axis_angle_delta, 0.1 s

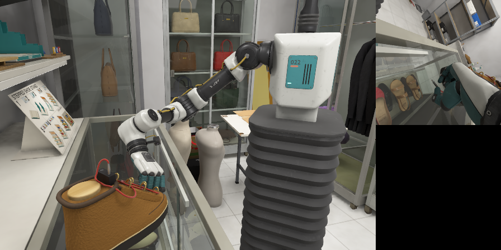R 453 -367 2, 36 4 -93, 24 96 13, 4, tips 18 33 106, 18 61 108, 7 44 75, -10 40 66, -21 39 60. Base. Camera 998 20 446, -86 -41 -31, -43 90 0

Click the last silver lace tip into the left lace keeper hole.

position: 0.2 0.0 -0.3; rotation: -0.13 -0.23 0.96 4.4; gripper: 0.4; thumb: 0.0 0.0 0.0; index: 0.0 0.0 0.0; middle: -0.1 0.0 0.0; ring: 0.0 0.0 0.0; little: -0.1 0.0 -0.1
base: 0.0 0.0 0.0
